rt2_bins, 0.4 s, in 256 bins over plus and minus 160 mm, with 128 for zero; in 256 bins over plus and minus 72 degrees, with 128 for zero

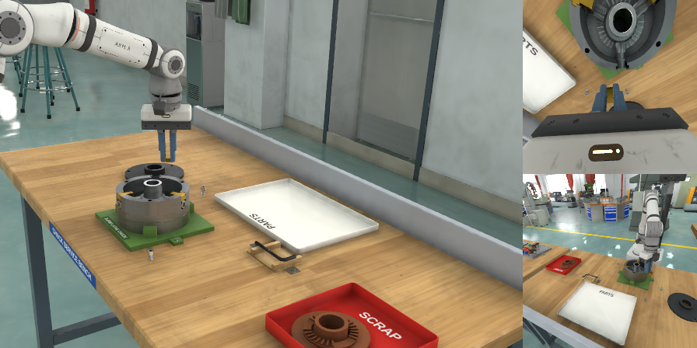R 599 160 128, 3 5 -100, -90 44 -1, 11. Camera 98 -1075 580, 49 80 -35, 86 -51 4

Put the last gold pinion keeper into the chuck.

0 98 106 115 124 130 127 255
